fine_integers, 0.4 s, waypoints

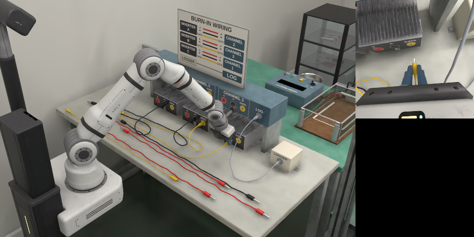R 656 -245 81, 43 -3 -90, -8 -100 0, 11. Camera -623 -1156 1173, 61 59 -53, 69 -73 -1
65608,-24507,8069,30463,-1302,6962,1126

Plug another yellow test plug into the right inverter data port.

68819,-24441,5166,30616,-334,6977,0
